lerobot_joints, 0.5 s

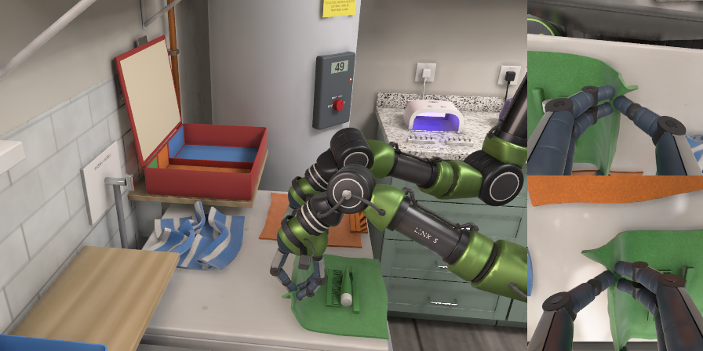R joints -19 10 101 -14 -70 -161, 576 -82 66, 6 -1 -100, -100 0 -6, 0, tips 0 -9 143, 12 8 144, -12 8 144. L joints -18 10 101 -13 -69 -162, 583 87 66, 6 0 -100, 100 0 6, 0, tips 0 7 142, 12 -9 145, -12 -9 145. Torso joints 670. Base. Camera 561 791 628, 11 -90 -42, -99 -13 1
{"right_j1.pos": -18.9, "right_j2.pos": 9.6, "right_j3.pos": 101.3, "right_j4.pos": -14.1, "right_j5.pos": -69.6, "right_j6.pos": -161.2, "right_grip.pos": 0, "right_thumb_x.pos": 0.0, "right_thumb_y.pos": -8.9, "right_thumb_z.pos": 142.7, "right_index_x.pos": 11.5, "right_index_y.pos": 8.1, "right_index_z.pos": 144.2, "right_middle_x.pos": -11.5, "right_middle_y.pos": 8.1, "right_middle_z.pos": 144.4, "left_j1.pos": -17.7, "left_j2.pos": 10.2, "left_j3.pos": 100.6, "left_j4.pos": -12.9, "left_j5.pos": -69.0, "left_j6.pos": -162.1, "left_grip.pos": 0, "left_thumb_x.pos": 0.0, "left_thumb_y.pos": 6.7, "left_thumb_z.pos": 142.3, "left_index_x.pos": 11.5, "left_index_y.pos": -8.7, "left_index_z.pos": 144.8, "left_middle_x.pos": -11.5, "left_middle_y.pos": -8.6, "left_middle_z.pos": 144.7, "t1.pos": 670.5, "forward.pos": 0.0, "left.pos": 0.0, "turn_left.pos": 0.0}

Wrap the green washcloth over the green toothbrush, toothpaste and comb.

{"right_j1.pos": -17.5, "right_j2.pos": 13.8, "right_j3.pos": 92.0, "right_j4.pos": -12.6, "right_j5.pos": -67.2, "right_j6.pos": -161.6, "right_grip.pos": 0, "right_thumb_x.pos": 0.0, "right_thumb_y.pos": 0.8, "right_thumb_z.pos": 138.3, "right_index_x.pos": 11.5, "right_index_y.pos": 1.6, "right_index_z.pos": 141.9, "right_middle_x.pos": -11.5, "right_middle_y.pos": 1.1, "right_middle_z.pos": 141.4, "left_j1.pos": -16.5, "left_j2.pos": 14.5, "left_j3.pos": 91.2, "left_j4.pos": -11.6, "left_j5.pos": -66.7, "left_j6.pos": -162.6, "left_grip.pos": 0, "left_thumb_x.pos": 0.0, "left_thumb_y.pos": -2.3, "left_thumb_z.pos": 138.1, "left_index_x.pos": 11.5, "left_index_y.pos": -0.8, "left_index_z.pos": 141.5, "left_middle_x.pos": -11.5, "left_middle_y.pos": -1.3, "left_middle_z.pos": 141.4, "t1.pos": 670.4, "forward.pos": 0.1, "left.pos": -0.1, "turn_left.pos": 0.0}
